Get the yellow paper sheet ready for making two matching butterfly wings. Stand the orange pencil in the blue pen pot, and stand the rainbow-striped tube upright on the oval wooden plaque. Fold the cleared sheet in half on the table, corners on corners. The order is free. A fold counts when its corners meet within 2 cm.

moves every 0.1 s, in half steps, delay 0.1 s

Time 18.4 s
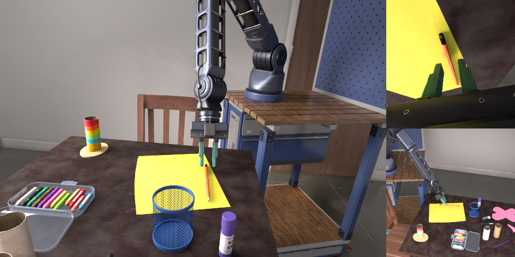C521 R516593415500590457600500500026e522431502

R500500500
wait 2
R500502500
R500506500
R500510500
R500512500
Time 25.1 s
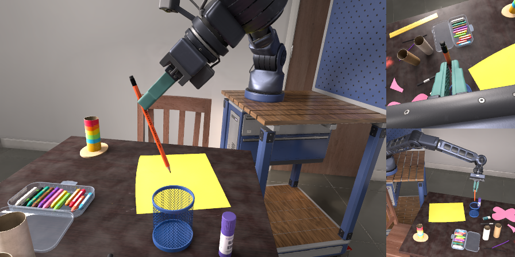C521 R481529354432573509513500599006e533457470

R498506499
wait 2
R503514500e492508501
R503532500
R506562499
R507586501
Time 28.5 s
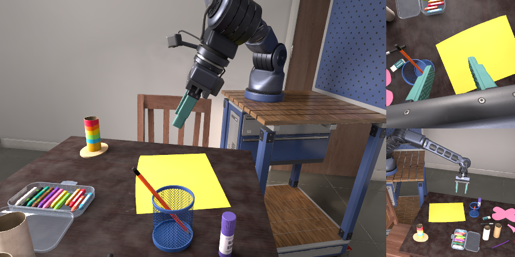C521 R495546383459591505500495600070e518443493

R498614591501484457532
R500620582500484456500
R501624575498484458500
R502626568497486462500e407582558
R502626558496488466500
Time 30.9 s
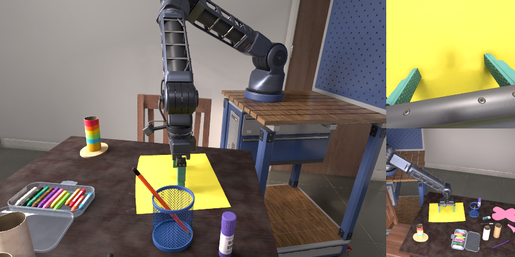C521 R495598409500600500483500599110e486469512

R500504500500500500497
hold
R500504500500500500497
hold
R500504500501500498497
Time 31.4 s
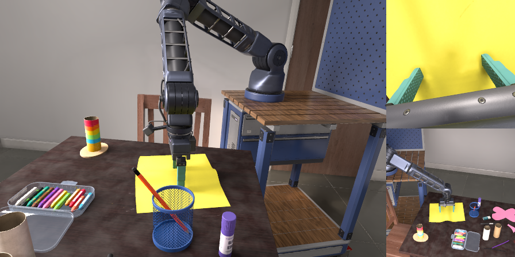C521 R495598408500600500482500598102e486469512

hold
R502504501500500500497
R502504501500500500500
R502504501500500500497
hold
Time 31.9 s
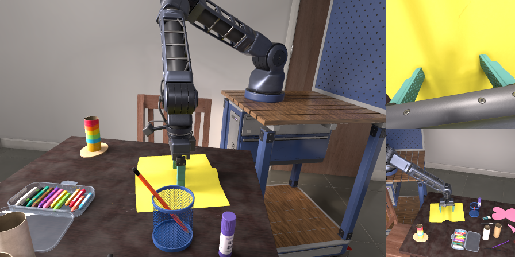C521 R495598408500600500482500598093e486469512

R500504500500500500497
hold
R500504500500500500497
hold
hold
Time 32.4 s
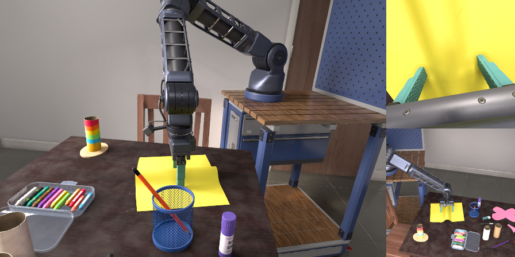C521 R495598408500600500482500598088e486469512

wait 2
R500504503500500500490
R500504503500500500490
R502504501500500500490
R500504500501500498490
R500504500501500498490
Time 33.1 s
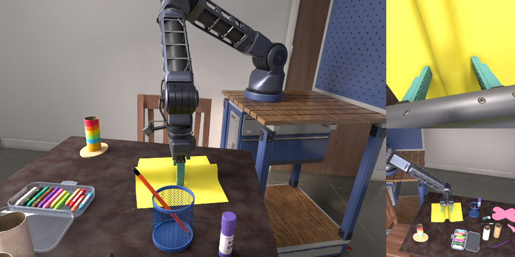C521 R495598409500600500482500598068e486469512

R500504500500500500490
R499504502500500500490e495508503
R500504500500500500490
R500504500500502500490
R502504501500502500490
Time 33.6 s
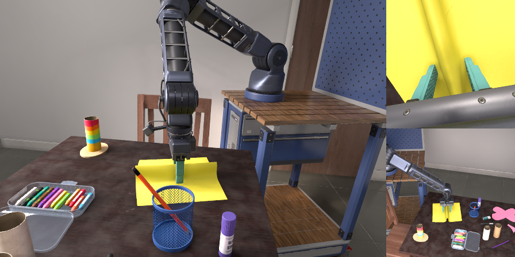C521 R494598408500600500482500598048e486470512

R502504501500500500490
R502504501500500500490
R500504500501500498490
R500504500501500498490
R500504500500500500491
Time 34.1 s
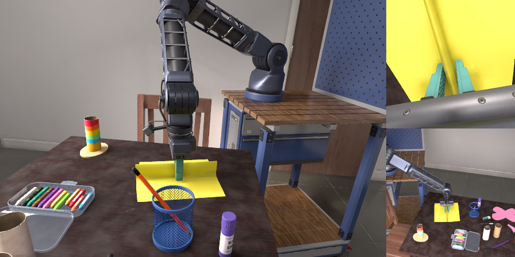C521 R495598408500600500483500598019e486470512

R500504503500500500491
R500504503500500500495
hold
hold
hold
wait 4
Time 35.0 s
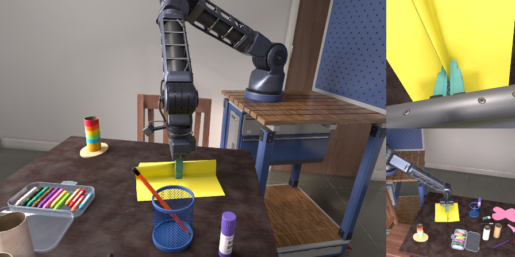C521 R495598408500600500482500598002e486470512

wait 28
R500488500
R500468500498500499500
R500438500494500498500
R500414500488500498500
R501402496477500497500e494446567
R502400488467500494500
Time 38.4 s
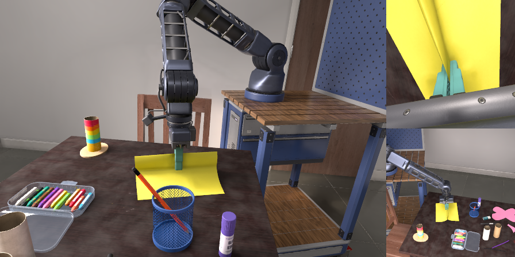C521 R495589408501600497482504598002e486465515

R503416484458500492500
R505430478453500491500
R504448475452500490500
R504460475451500491500
R503472474451500491500
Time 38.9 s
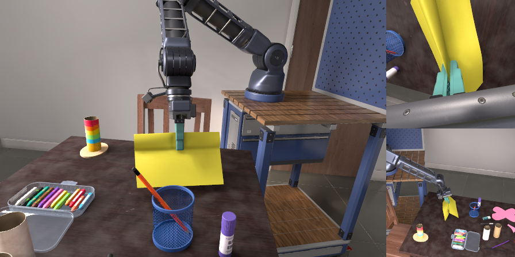C521 R495574405506595468483532593002e483458531

R504478475451500491500
R506484474451500491500
R504488475452500490500
R504496485453500491500
R500506500458500492500
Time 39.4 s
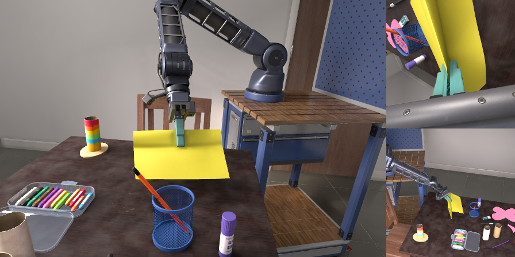C521 R496570400511578439486562577002e479460542

R497522523467500494500
R492536542478500495500
R489548555
R489554561500500500500
R489560561510500503500
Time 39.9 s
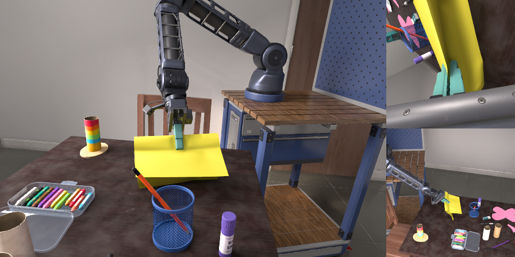C521 R495575405514565426489576564002e479458546

R490562557519500505500
R491564547531500507500
R492560535541500507500e476542504
R496554525547500509500e479544491
R496546517549500509500e490534471
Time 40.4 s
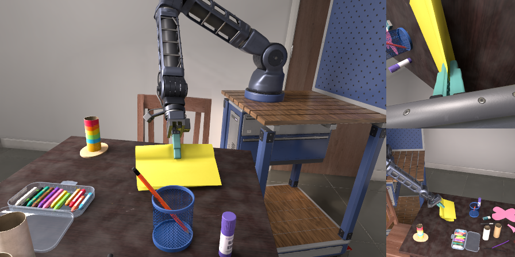C521 R493588415511577438486563576002e479458545

R498542512549500509500e506516448
R499536507548500508500
R502528504541500507500
R500520503533500506500
hold
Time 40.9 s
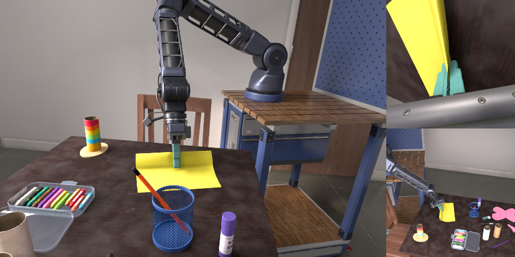C521 R493596417507593465484536592002e479463537

hold
hold
hold
R501502498
R501502498500500500540
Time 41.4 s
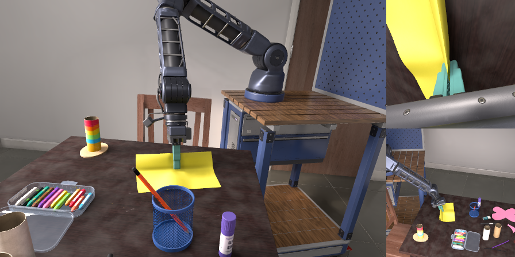C521 R493596418505596471483529594002e480463533

R501498498504500501540
R500492500512500502540
R500484500516500503540
R500478503519500502540
R503464503517500504522
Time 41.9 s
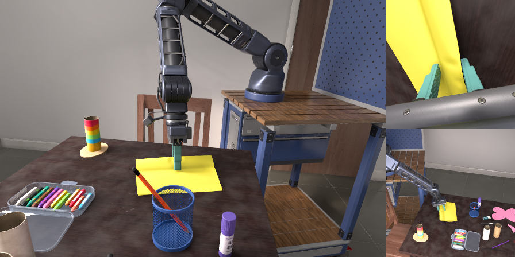C521 R493595417505597477483524596047e481462531

R509450502517500504500
R527436496522500505500
R550436489527500504500
R569450481529500505500e546468437
R580468477525500504500
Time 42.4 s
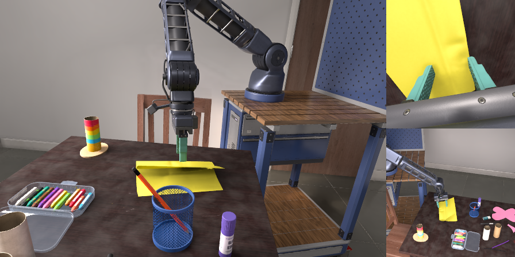C521 R499584416502600493483507598058e488454523

R572484478
R556492481
R533496488
hold
R507500498
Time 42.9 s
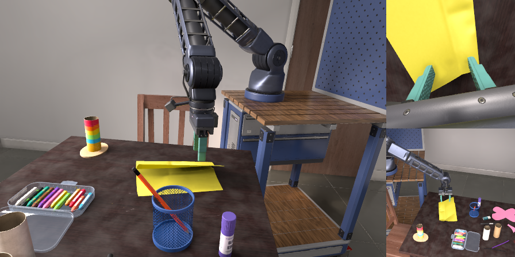C521 R509582413500600500483500598058e493453516

hold
hold
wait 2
R499516494
R500534490
R502560488
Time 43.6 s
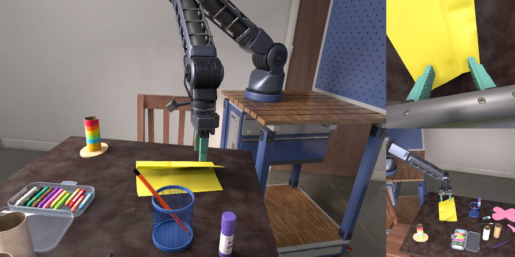C521 R510582413500600500483500598058e493453515

R503576490502500501500
R502574494
R503564497
R500542500e490530487
R500530500e492522494
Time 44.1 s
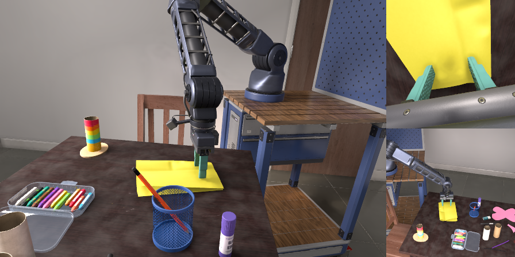C521 R510595411500600501483499598058e492461509

hold
hold
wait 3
R500506500500500500497
hold
hold
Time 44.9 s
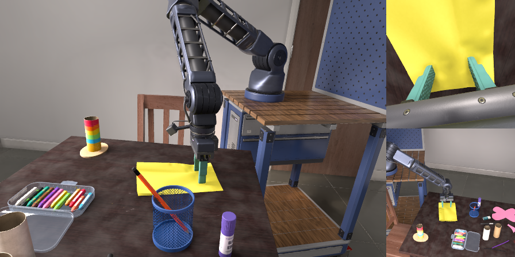C521 R510598411500600500482500598058e491463508

R500506500500500500497
hold
R500506500500500500497
hold
R500506500500500500497
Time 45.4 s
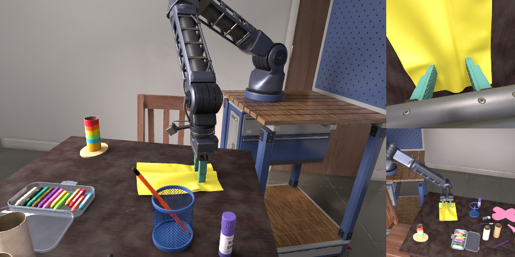C521 R510598411500600500482500598050e491463508

hold
R502506501500500500497
hold
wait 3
R500490500
R499474502
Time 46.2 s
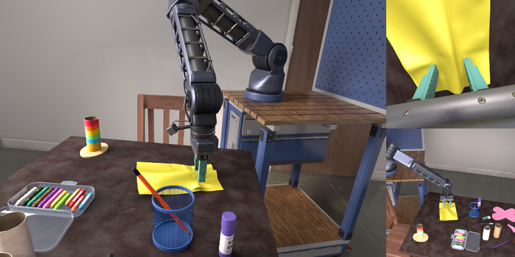C521 R510598411500600500482500598045e492463508

R496448499
R487428497501500498513
R458428492
R426442484
R394466479500500500500e474520523
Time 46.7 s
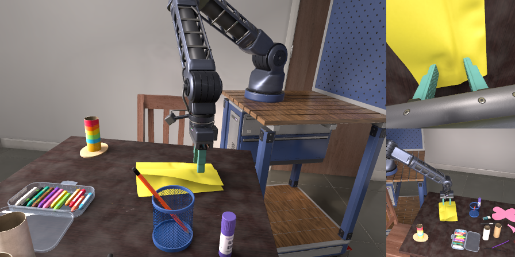C521 R508589410500600500482500598046e492458511

R382484474e470540515
R378506473e467554506
R385524474
R414546479
R448564489
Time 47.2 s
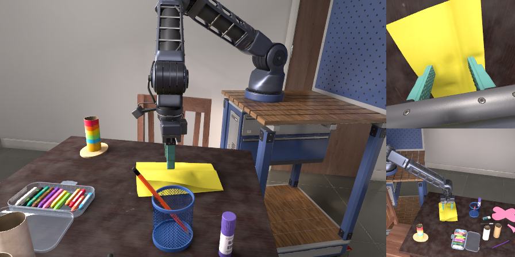C521 R486586406500600501482499598058e487465514

R478566495
R493556499
R498538499
R500524500
R500514500
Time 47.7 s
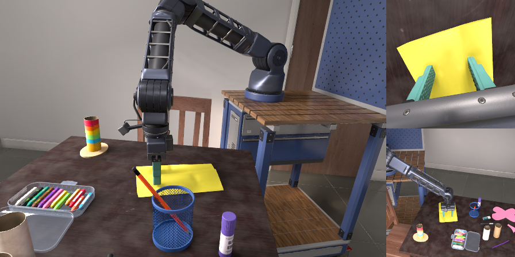C521 R479597404500600501482499598058e484474511

hold
hold
R500506500500500500497
R500506500500500500508
hold
R499506502500500500497
